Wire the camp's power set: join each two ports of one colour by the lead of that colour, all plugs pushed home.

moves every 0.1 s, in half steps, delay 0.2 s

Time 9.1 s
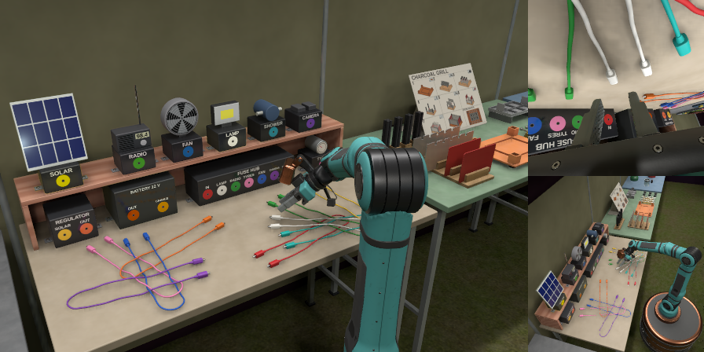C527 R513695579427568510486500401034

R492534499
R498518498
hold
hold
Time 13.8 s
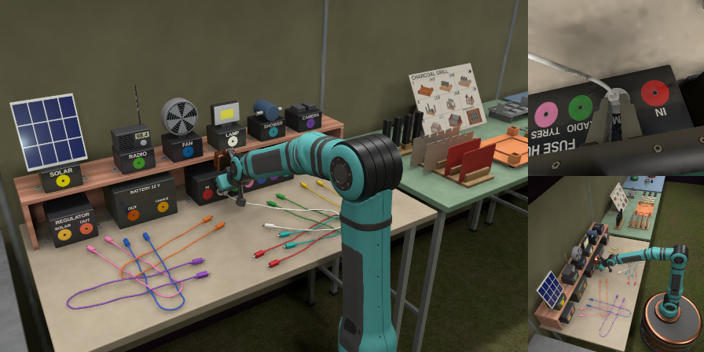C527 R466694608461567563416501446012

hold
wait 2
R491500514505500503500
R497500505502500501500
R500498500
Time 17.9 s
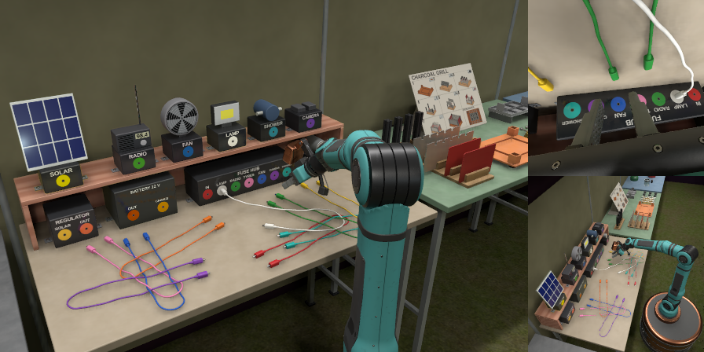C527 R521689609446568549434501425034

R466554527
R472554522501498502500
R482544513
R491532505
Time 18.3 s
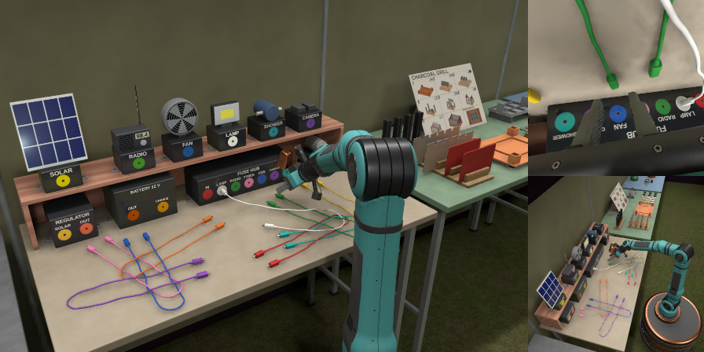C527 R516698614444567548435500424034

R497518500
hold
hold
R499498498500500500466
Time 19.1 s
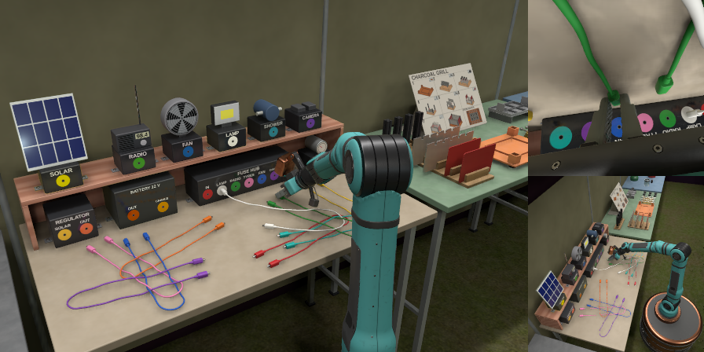C527 R515702615444567548435500424012

hold
R502484499
R500468497
R500440497
R496418495500502500500
R492400497
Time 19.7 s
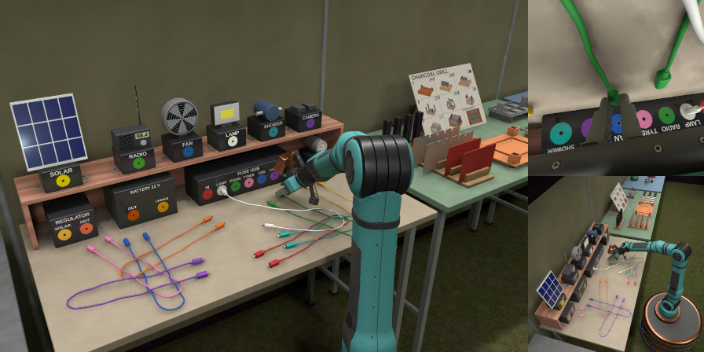C527 R515696615444567548435500424012

R488392495500504500500
R486384493
R485380492500504500500
R482376492500504500500
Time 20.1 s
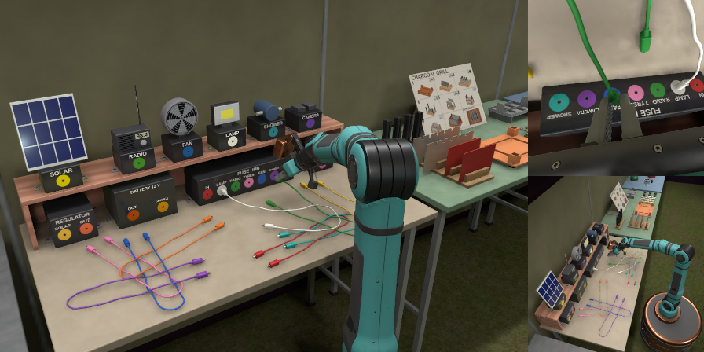C527 R513681614445567549434500425012

R481372490500506500500
R476368489500506500500
R475366488500506500500
R474364486500506500500
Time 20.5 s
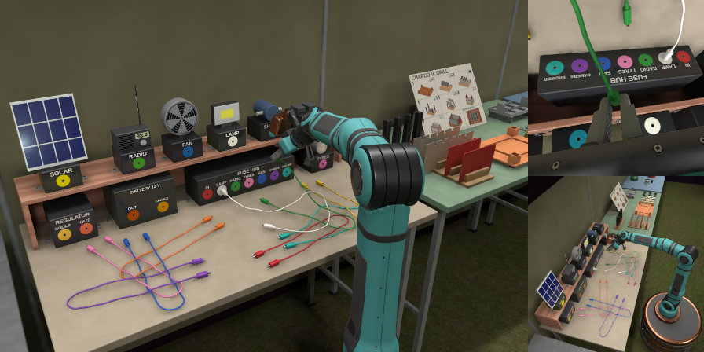C527 R510660613446568550431500427012

R471366487500508500500
R462372481500510500500
R455388475500514500500
R446448467500516500500
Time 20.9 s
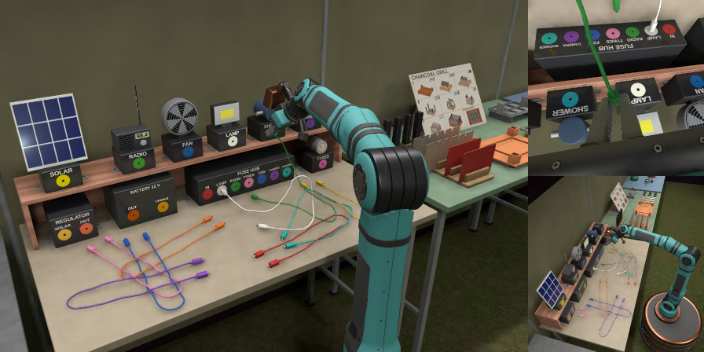C527 R505637611449568552428500430012

R445518462500518500500
R453582466500516500500
R465614471500512500500
R475628477500510500500
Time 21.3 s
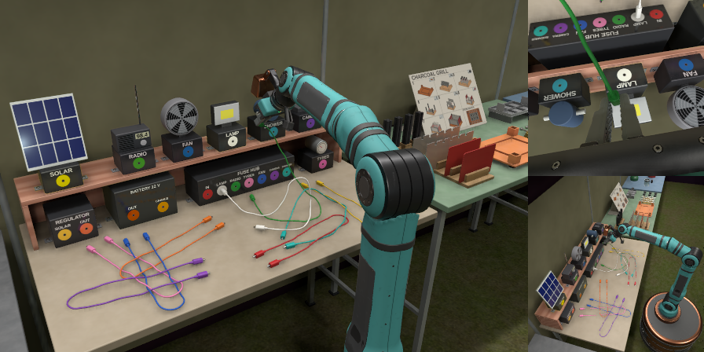C527 R495638605455568557421500439012

R481630478500508500500
R483630482498506499500
R483628485498506499500
R483624490498506499500
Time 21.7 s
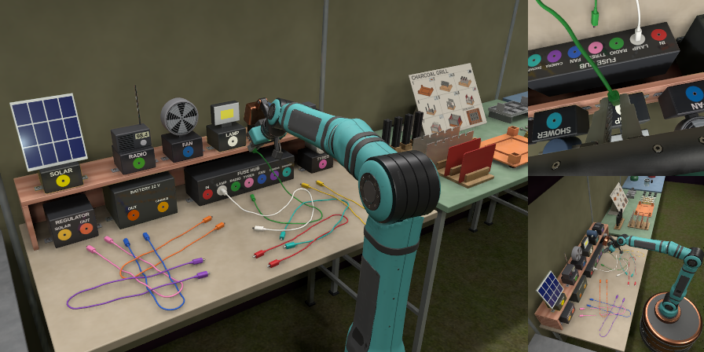C527 R492658602458568559419500442012

R482620495
R479612503500504500500
R475604512500504500500
R471586526
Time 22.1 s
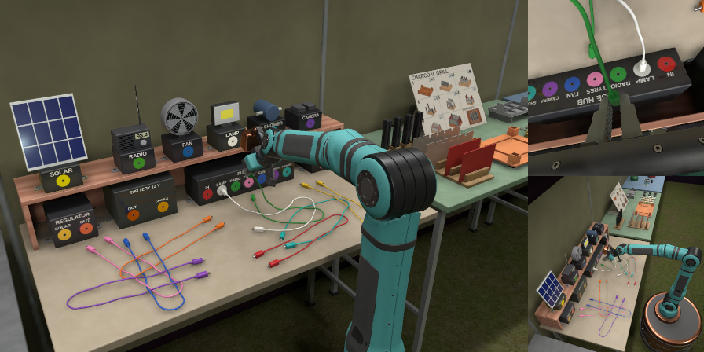C527 R488681602460569560417500445012

R468568538
R469546540500502500500
R474528536
R484510521
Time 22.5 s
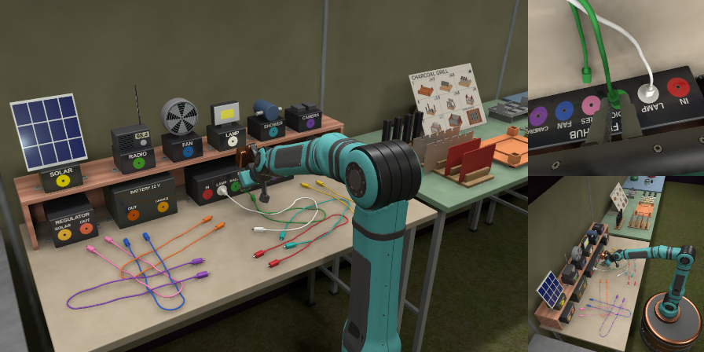C527 R483692607461569561416500446012

hold
hold
hold
hold
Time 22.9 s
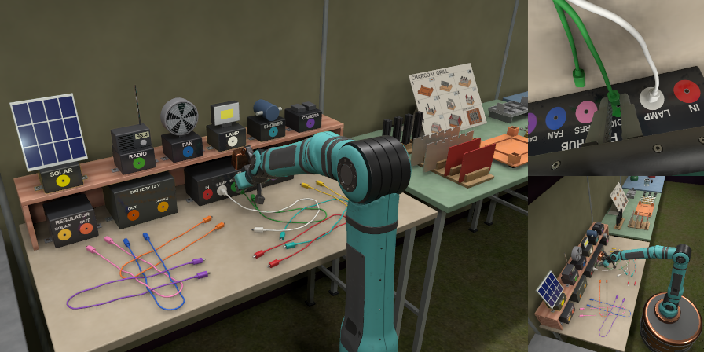C527 R481694610461569561416500446012

R496498510
R492498516
R489498521
R489498521
R487498520
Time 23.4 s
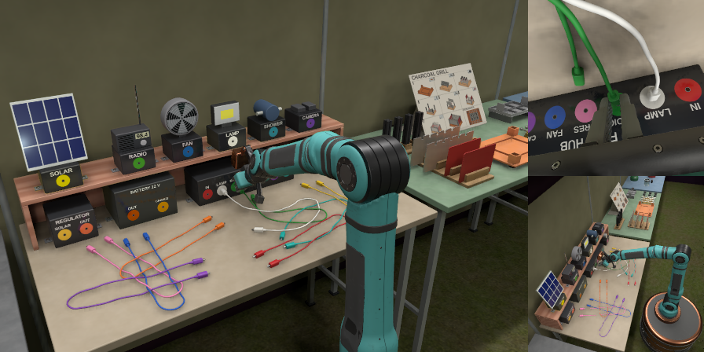C527 R480694612461569561416500446012

R486498522503500499500
R484500525506500502500
R483502530507500504500
R486504526508500505500
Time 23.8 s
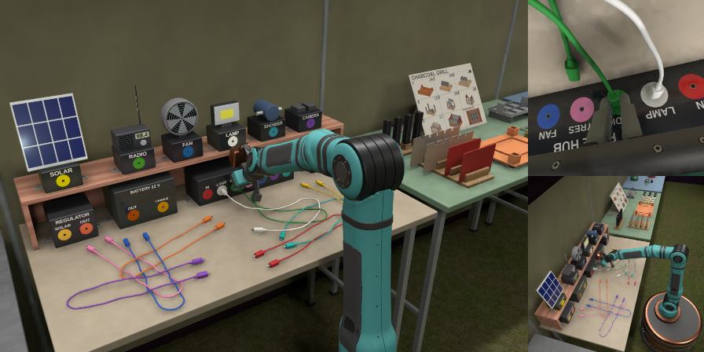C527 R478694615461569561416500446012

R487502525
hold
hold
R490500515506502502500
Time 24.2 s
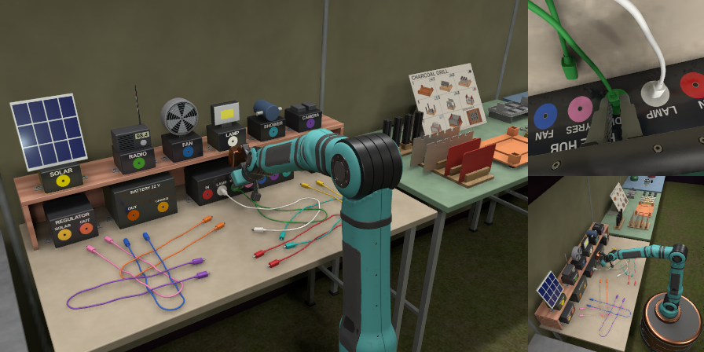C527 R478694616461569561416500446012

R497498508504502500500
R499498502502502501500
R501498498500500500500
R501496498
hold
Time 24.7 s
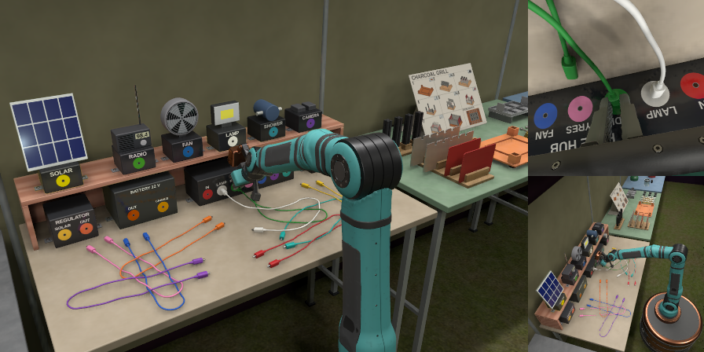C527 R478694616461569561416500446012

hold
hold
R503498499502500501516
hold
hold
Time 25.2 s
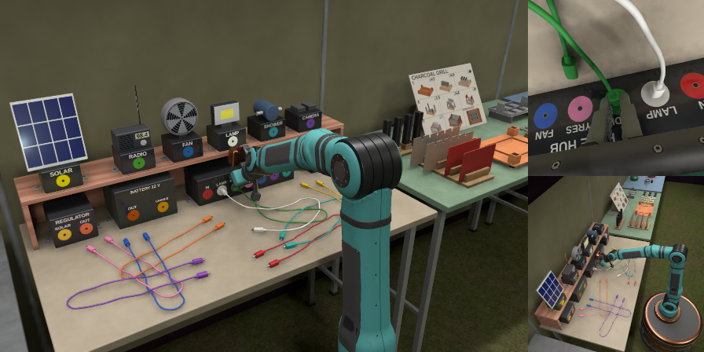C527 R478694616461569561416500446012

hold
R504492491
R509484482
R520470465498500499500
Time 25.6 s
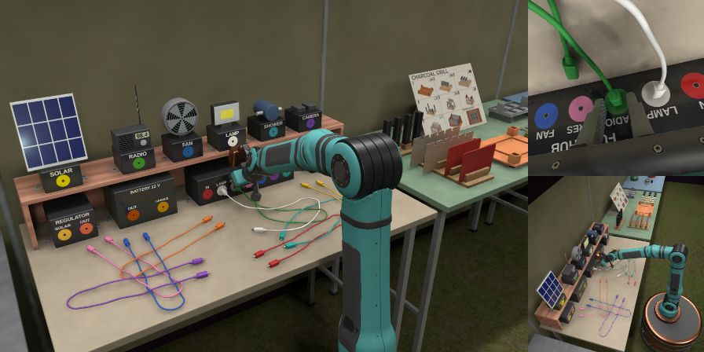C527 R478694615461569561416500446028

R533458448
R543446433497498498500
R548442421497494498500
R549440417495492497506
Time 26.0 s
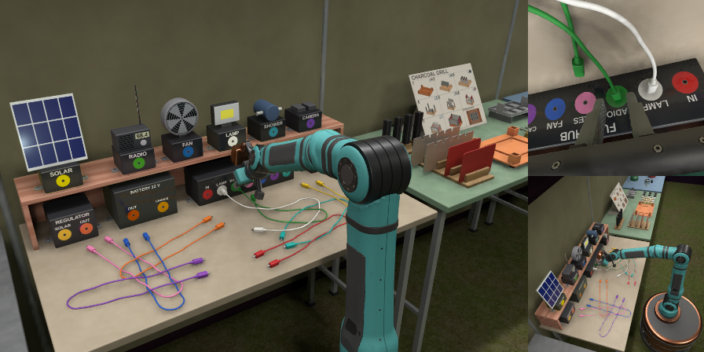C527 R483688608461570560416500446028

R552438414493490496500
R553436411493490496500
R555436407493490495500
R557436403492490494500
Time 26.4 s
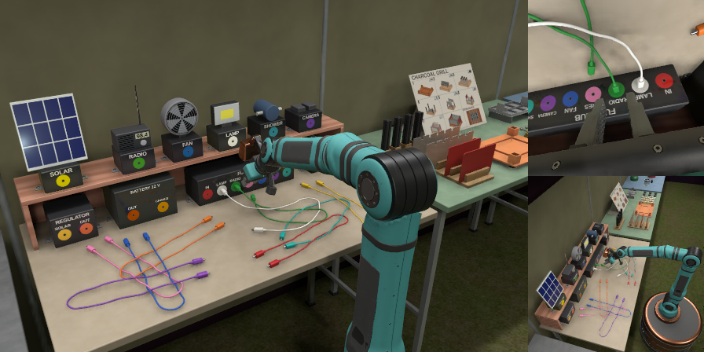C527 R491678594460572556419500441028

R558434401492488494500
R559432399490488493500
R561432398491486493500
R561430395491486492500
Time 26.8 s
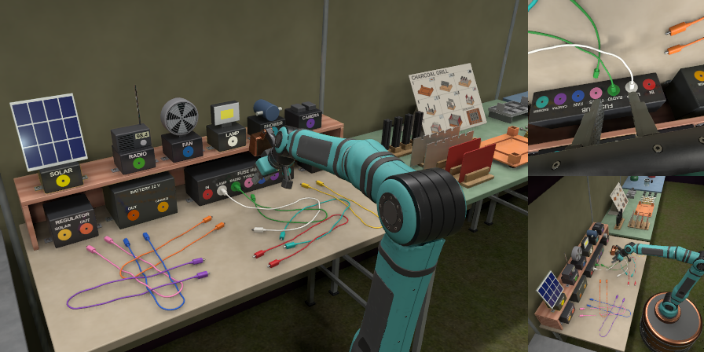C527 R501667577459576550423500436034

R563430393491486492500
R561430393491486492500
R559432399491488492500
R551442413493490493500
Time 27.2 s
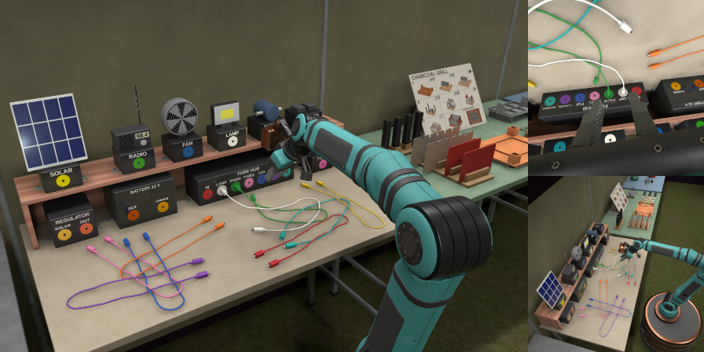C527 R511656560458580543428500430034

R538456434494492494500
R523472458
R512486478
hold
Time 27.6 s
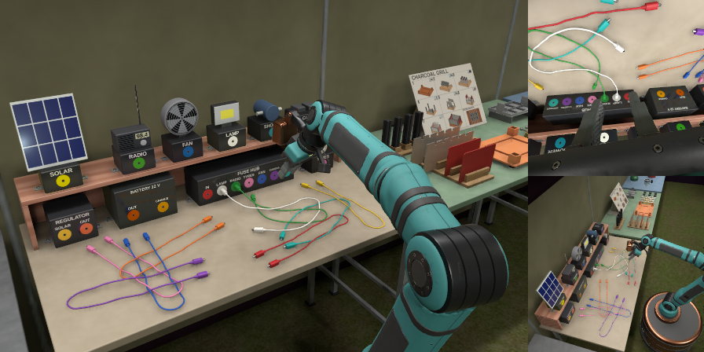C527 R519648547459583538432500427034

hold
hold
R497506503501496501500
R494516505503490503500
R488536514504480504500
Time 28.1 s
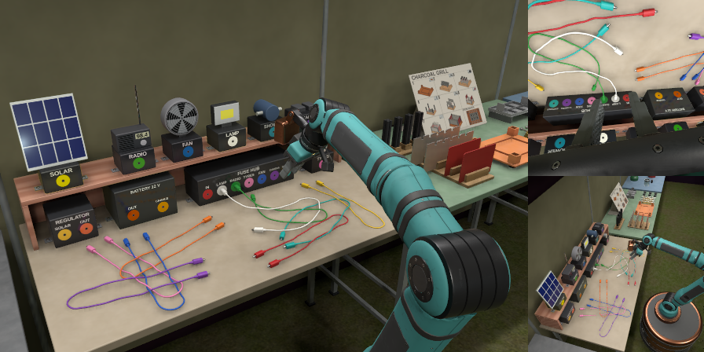C527 R519647546459583538432500426034

R482552519507472507500
R476566525507466512500
R476576528508462514500
R474578530507460514500
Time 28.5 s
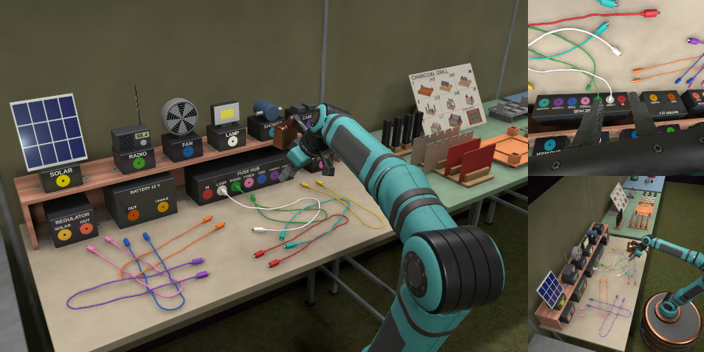C527 R516655549450580534444500417034

R474580530508460514500
R472582528506458515500
R471584528505460515500
R471590524503464514500
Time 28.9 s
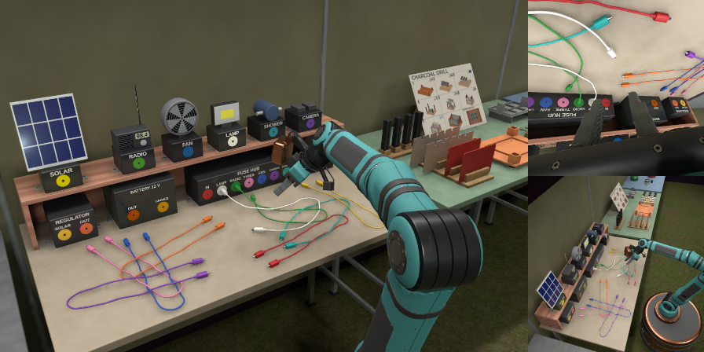C527 R512667554439575525462500408034

R469588520504472511500
R474574513501480506500
R481552506
R488528502
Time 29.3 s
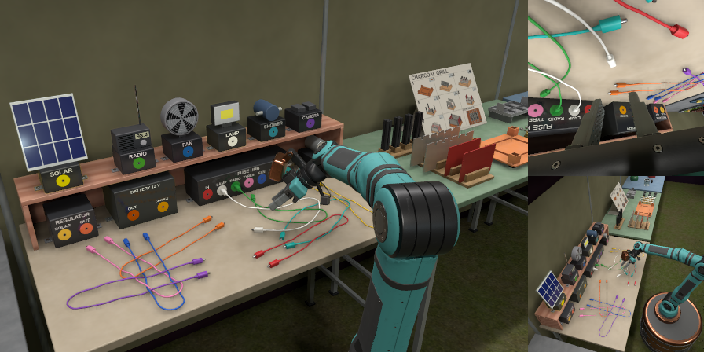C527 R506684559429569513482500402034

hold
hold
hold
hold
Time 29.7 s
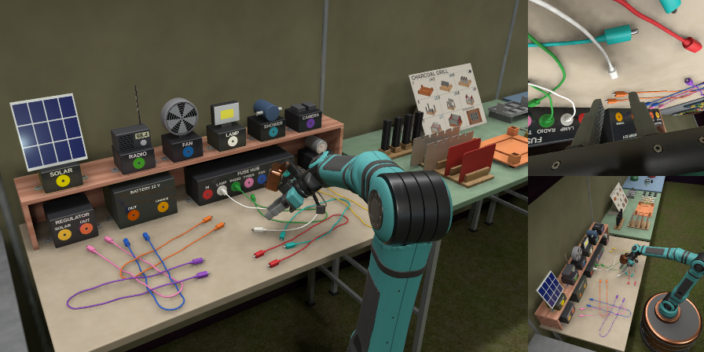C527 R505688559429569511484500401034

R496506499
R488514500500500498500
R474530502499502496500
R464544504499502492500
R464552504501502492500
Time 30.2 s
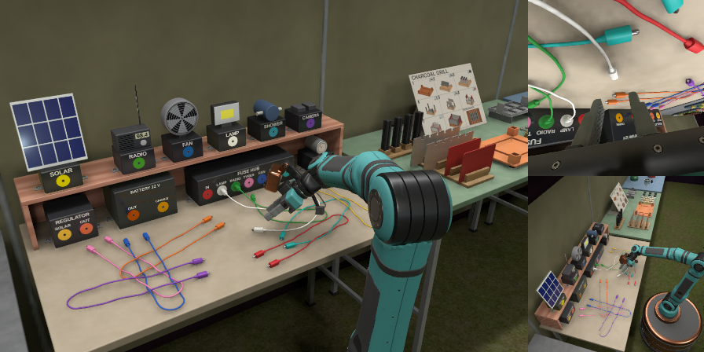C527 R503690560429570511484500401034

R470552501501502494500
R482544499
R492532499500500498500
R500518498
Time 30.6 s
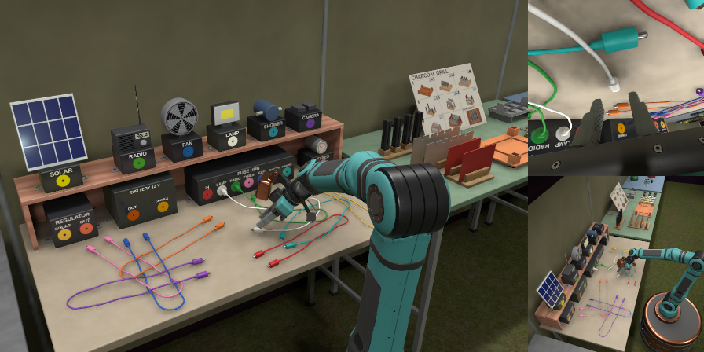C527 R498699560432572512483500401034

hold
hold
R500498498500500500466
hold
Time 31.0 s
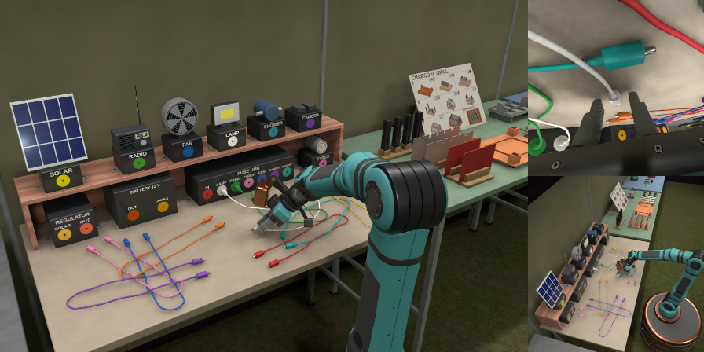C527 R497702560433573512483500401034

hold
hold
hold
hold
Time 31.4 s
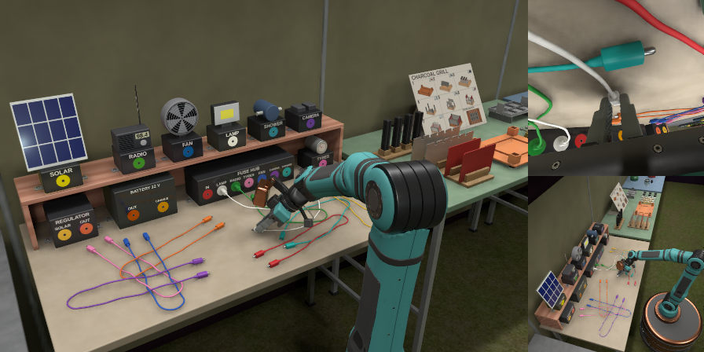C527 R497702560433573512483500401012

R502484500
R500466500
R499438506500504500500
R496418515500510502500
R492406536500520502500
R488404555501528504500
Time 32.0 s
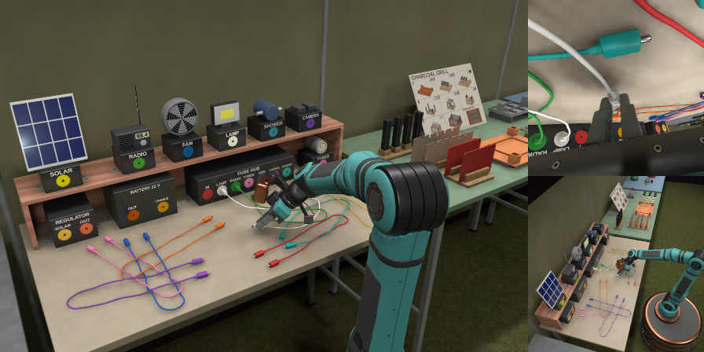C527 R497696561433573512482500402012

R484412573503538503500
R481422584503544505500
R481430589504548505500
R479434593504548505500
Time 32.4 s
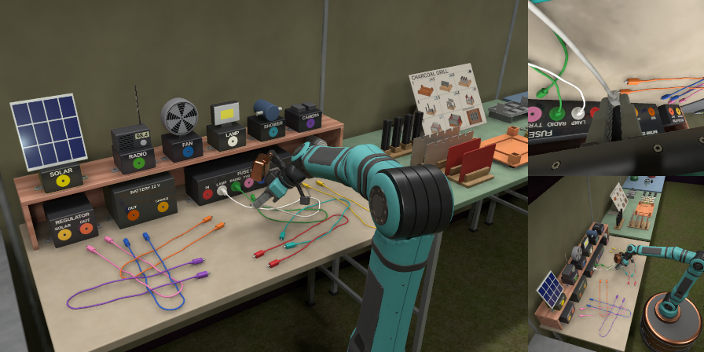C527 R495681571435572524466500406012

R480434595504548505500
R480434593505548504500
R481434593505548504500
R479436593505548503500
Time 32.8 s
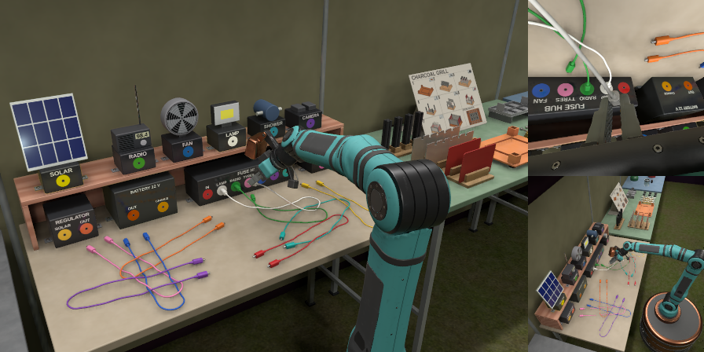C527 R492670586442570542441500419012

R474440596506544503500
R469448598506540503500
R462460594503530503500
R461474586502520501500
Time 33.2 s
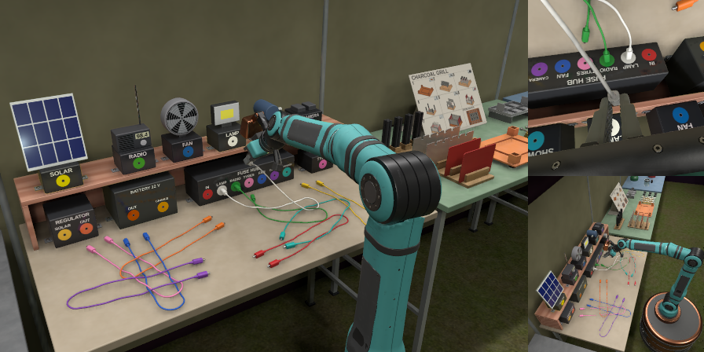C527 R488659602455568557422500438012

R464484567502510501500
R472492551
R485494528
hold
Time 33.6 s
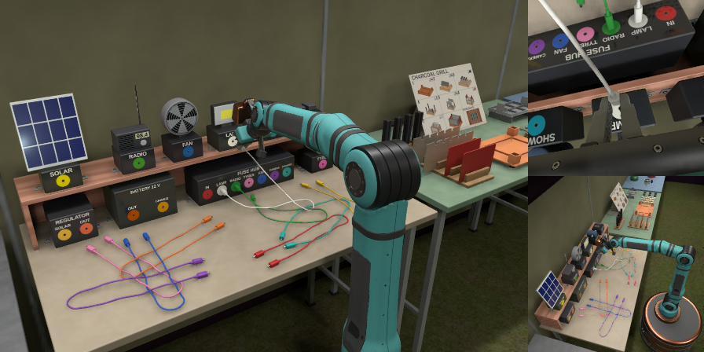C527 R481655618461568563415500447012

hold
hold
hold
R494498506
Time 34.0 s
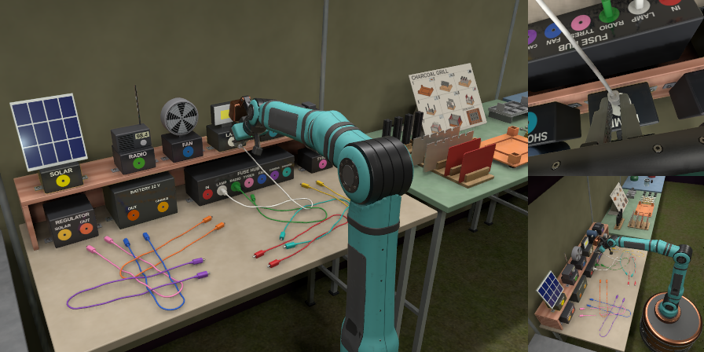C527 R480655619461567563415500447012

R489500514
R486500519
R487498520
R487498520
R486498522502500501500
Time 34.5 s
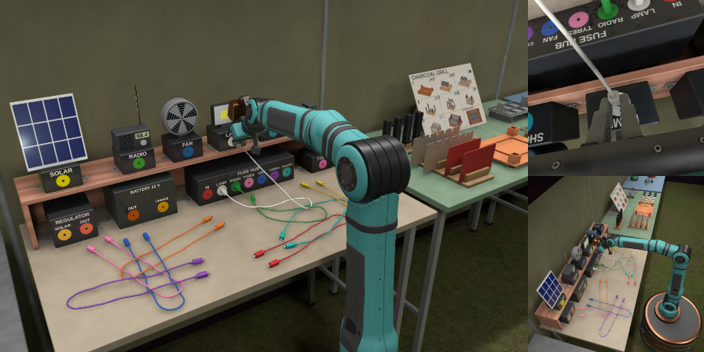C527 R478655622461567563415500447012

R484500525505500503500
R481504531508500505500
R483504527
R485504524
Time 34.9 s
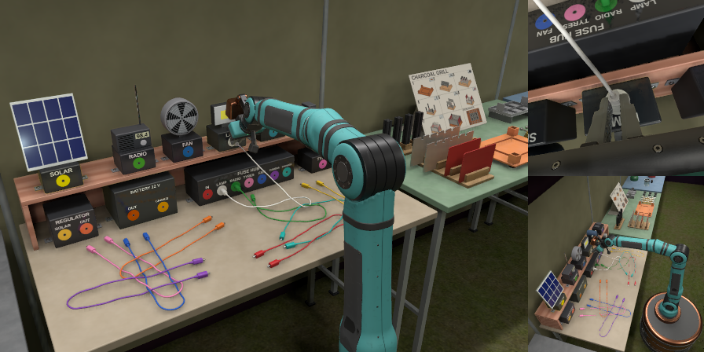C527 R476655624461567563415500447012

hold
R486504522
R492502514505502503500
R496500507502502501500
R500500500
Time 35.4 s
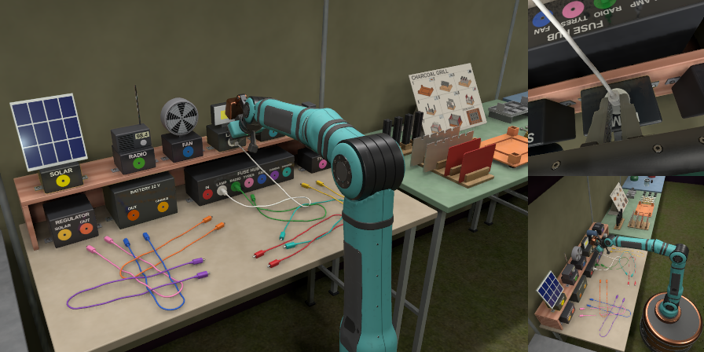C527 R476655625461567563415500447012

R502498497500500500500
hold
hold
hold
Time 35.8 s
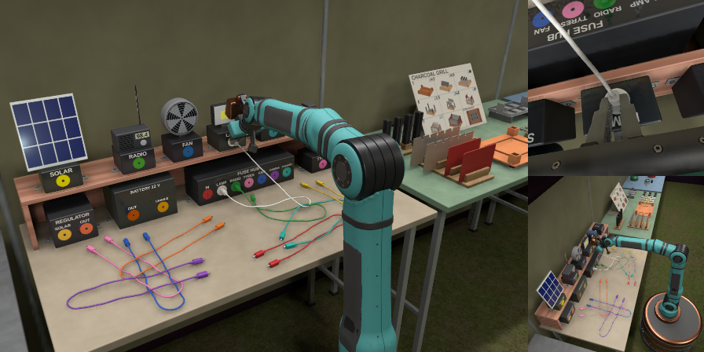C527 R476655625461567563415500447012

R501498498501500498516
hold
hold
R502498497
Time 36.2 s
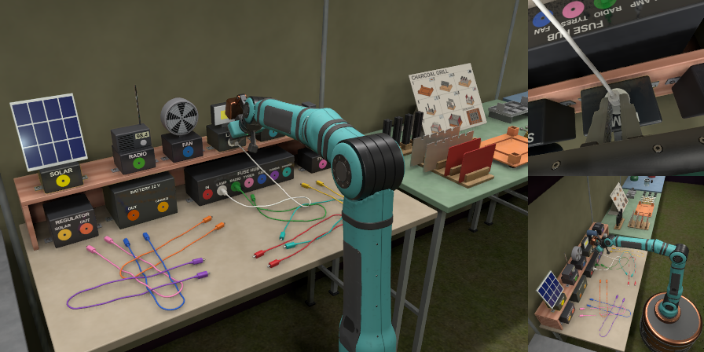C527 R476655625461567563415500447028

R503496495
R508488486
R513478475500502500500
R520462453500506500500
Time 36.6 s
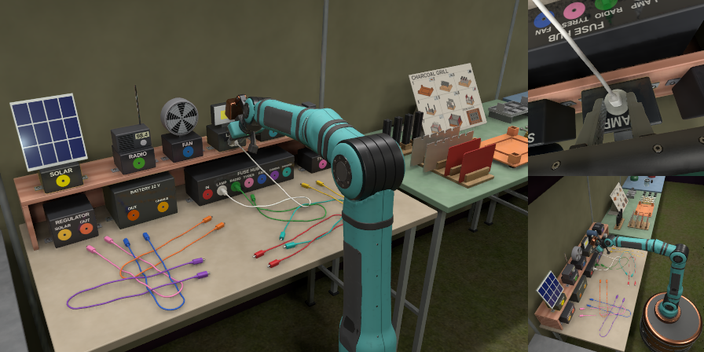C527 R477655624461567563415501447028

R518450436500512500506
R509446424500522500500
R494448420500532500500
R479456425500540500500
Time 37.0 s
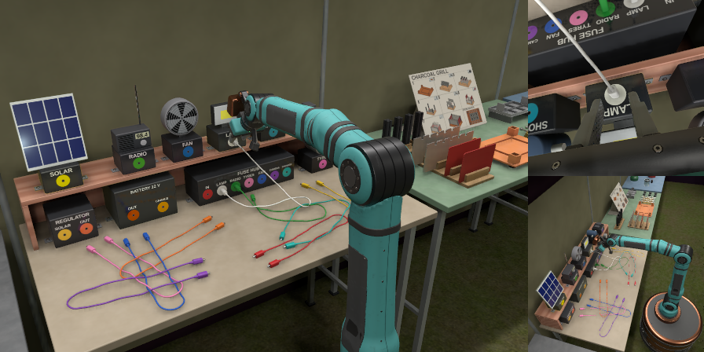C527 R479647613467567566411500454034

R468462432500546500500
R461470437500548500500
R458480437500550500500
R458494440500550500500
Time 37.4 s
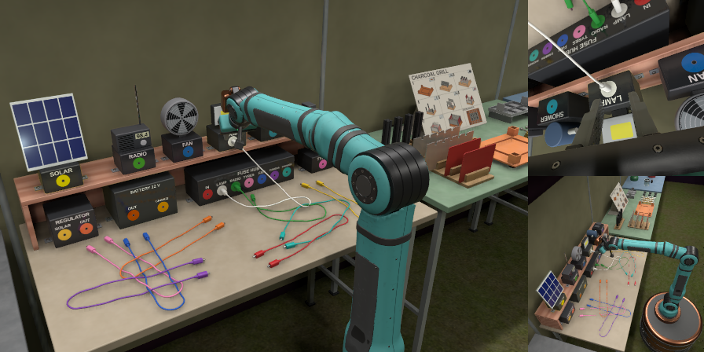C527 R475642603482568572403500475034

R458508440500550500500
R458524439500548500500
R456538437500548500500
R457556438500548500500
